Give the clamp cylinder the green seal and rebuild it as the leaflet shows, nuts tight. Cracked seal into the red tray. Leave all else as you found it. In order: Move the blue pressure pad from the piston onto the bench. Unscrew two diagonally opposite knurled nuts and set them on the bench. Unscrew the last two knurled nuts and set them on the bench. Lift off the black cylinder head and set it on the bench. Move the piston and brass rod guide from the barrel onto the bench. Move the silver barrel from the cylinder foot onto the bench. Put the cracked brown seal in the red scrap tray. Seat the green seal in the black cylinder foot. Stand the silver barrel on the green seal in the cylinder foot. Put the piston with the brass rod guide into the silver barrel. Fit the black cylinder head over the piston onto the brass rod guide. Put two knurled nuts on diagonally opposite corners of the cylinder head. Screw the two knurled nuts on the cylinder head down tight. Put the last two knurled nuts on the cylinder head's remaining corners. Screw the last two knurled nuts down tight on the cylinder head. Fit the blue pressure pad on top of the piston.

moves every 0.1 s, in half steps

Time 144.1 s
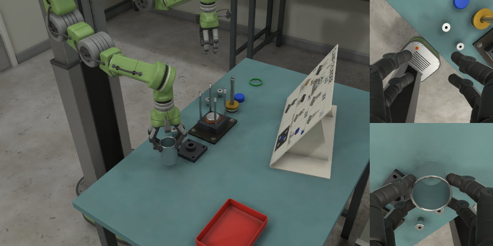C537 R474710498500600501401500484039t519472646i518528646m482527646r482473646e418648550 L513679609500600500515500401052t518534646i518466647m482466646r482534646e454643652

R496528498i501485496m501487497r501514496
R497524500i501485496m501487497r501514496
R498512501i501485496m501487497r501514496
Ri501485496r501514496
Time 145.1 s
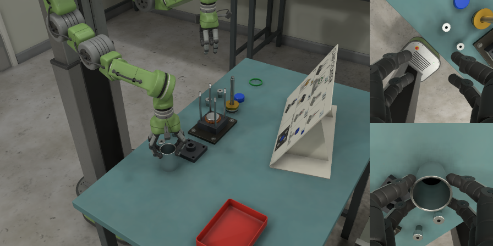C537 R474715497500600500401500484039t519472646i518528646m482527646r482473646e417650550 L513679609500600500515500401052t518534646i518466647m482466646r482534646e454643652

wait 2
Rt500505499i500492498m500493498r500507498
R498498501t500499500i500499500m500499500r500501500
Ri500501500m500501500r500499500
R498496501t500499500i500501500m500502500r500499500
R498482501t500498500i500502500m500502500r500498500
R500464503t499500500i500499500m500500499r500501500
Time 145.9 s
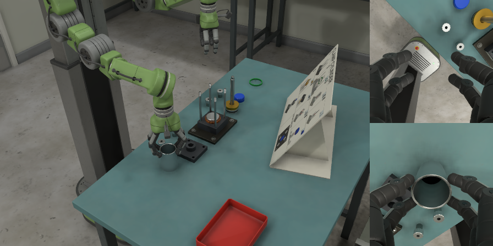C537 R474713497500600500401500484044t519470646i518530646m482530646r482471646e417649550 L513679609500600500515500401052t518534646i518466647m482466646r482534646e454643652

R501448507499500498500t500495500i500506500m500506500r500494500
R501438517495498497500t500489500i500511500m500512500r500488500
R508440545480488488500t500484500i500516500m500517500r500483500
R515444573462478479500t500485500i500515500m500516500r500484500
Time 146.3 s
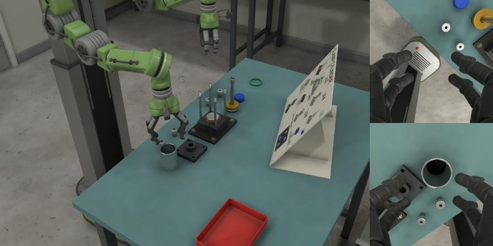C537 R476701503507599489403505478070t519456646i518543647m482543646r482458647e414648556 L513679609500600500515500401052t518534646i518466647m482466646r482534646e454643652

R518444593452472472500m500510500
R519444597449470469500
R519452590451472468500
R519462582453472471500i500501500
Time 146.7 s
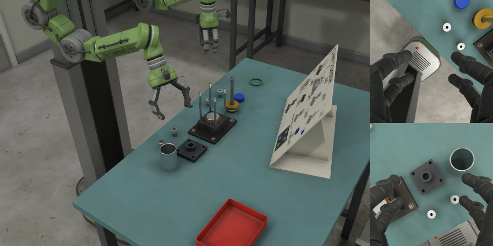C537 R481689521533585459412513455083t519450646i518549647m482550646r482450646e395656575 L513679610500600500515500401052t518534646i518466647m482466646r482534646e454643652

R522478585463476476500
R523494589468482479500
R523514589464480478500
R522528588456474471500
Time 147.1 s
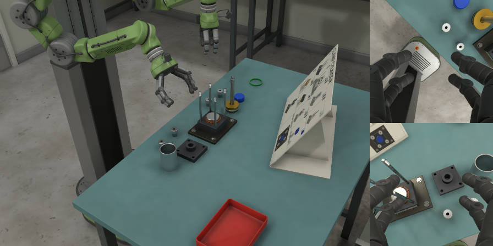C537 R486689539552565445422511439084t519450646i518550647m482550646r482450646e380660580 L513679609500600500515500401052t518534646i518466647m482466646r482534646e454643652

R521538593451470468500
R524544596450468466500
R535550579455470469500
R551554551463476476500
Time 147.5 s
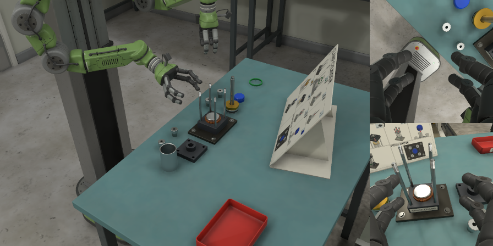C537 R494697556575531441437503422084t519450646i518550647m482550646r482450646e372667577 L513679609500600500515500401052t518534646i518466647m482466646r482534646e454643652

R567556507479484486500
R576556473t500504500i500497500m500497500r500503500
R569548458499498498500t500503500
R554540462t500504500i500494500m500494500r500506500
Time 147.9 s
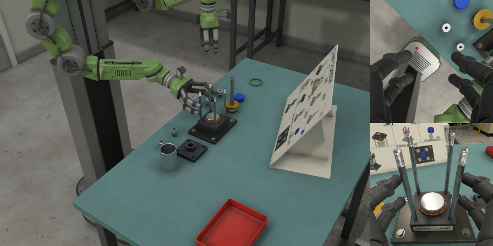C537 R509707551578524442441500419078t519453646i518547647m482547646r482453646e384672579 L513679609500600500515500401052t518534646i518466647m482466646r482534646e454643652

R537534473i500497500m500497500r500503500
R520528484t500502500i500495500m500495500r500506500
R508516491t500499500i500499500m500500501r500500501
Rt500501500i500501500m500501500r500499500
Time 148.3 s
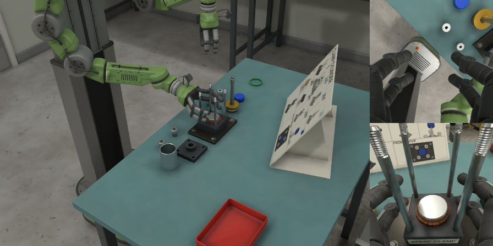C537 R513712547578524443441500419073t519454646i518543647m482544647r482456647e391673580 L513679609500600500515500401052t518534646i518466647m482466646r482534646e454643652

hold
Ri500501500
R499502498t500503500i500497500m500497500r500503500
R497512500t500505500i500495500m500495500r500505500
R493520501t500505500i500495500m500495500r500505500
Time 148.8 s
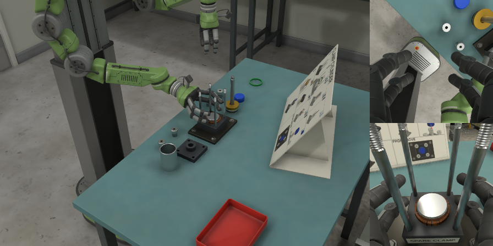C537 R513714547578524443441500419066t519459646i518542647m482542647r482458647e391673580 L513679609500600500515500401052t518534646i518466647m482466646r482534646e454643652

R494522502t500502500
R498518501t500505500i500493500m500493500r500507500
R498512501i500496500m500495500r500505500
R497506500t500505500i500495500m500495500r500505500
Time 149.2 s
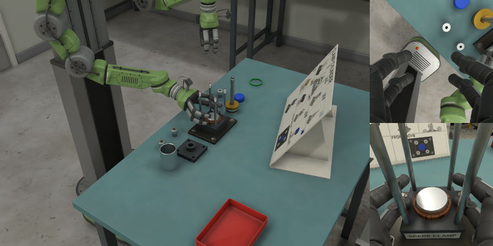C537 R513716547579523443441500419056t519464646i518536647m482538647r482463647e392674580 L513679609500600500515500401052t518534646i518466647m482466646r482534646e454643652

Rt500505500i500495500m500495500r500505500
Ri500496500r500505500
Rm500495500r500505500
Rm500495500
Rm500495500
Rm500499500r500501500
Rt500503500i500494499m500494499r500506499
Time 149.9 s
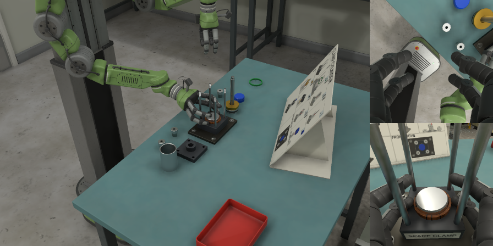C537 R513716547579523443441500419048t519468646i518532647m482537647r482465647e392674580 L513679609500600500515500401052t518534646i518466647m482466646r482534646e454643652

Rt500505500i500492499m500492499r500508499
Ri500493499
R497502500t500497500i500504500m500495500r500503500
R496496501i500506501m500494500r500503500
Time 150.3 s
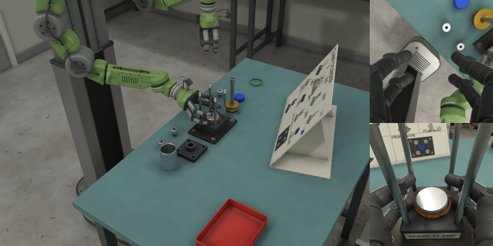C537 R513716547578524443441500419041t519470646i518528646m482536647r482465647e392674580 L513679609500600500515500401052t518534646i518466647m482466646r482534646e454643652

R497490500m500493500r500504500
R497482500m500493499
R497478500m500492499r500506499
R498476501r500507499
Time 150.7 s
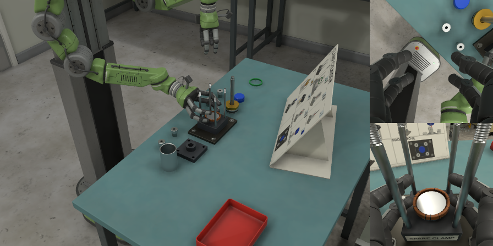C537 R513713547578524443441500419047t519468646i518531647m482535647r482465647e390673580 L513679609500600500515500401052t518534646i518466647m482466646r482534646e454643652

R498478501m500492499
R497482500m500491499r500508499
R500486500r500509499
Rm500491499
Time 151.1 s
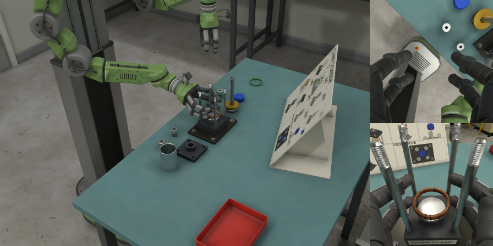C537 R513710547578524443441500419047t519468646i518531647m482534647r482465647e390673580 L513679609500600500515500401052t518534646i518466647m482466646r482534646e454643652

Rm500490498r500510498
Rr500511498
R496496501m500489498
R497484500r500512498
R497468500
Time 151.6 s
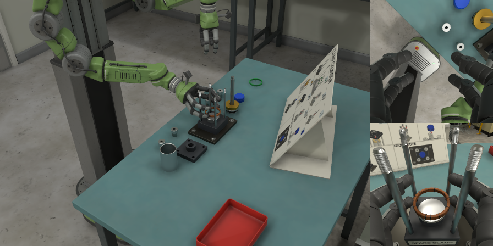C537 R513708547578524443441500419047t519468646i518531647m482534647r482465647e389672580 L513679609500600500515500401052t518534646i518466647m482466646r482534646e454643652

R498444501m500488498r500513498
R498426501r500514497
R498414501m500487497
R497412500r500515497
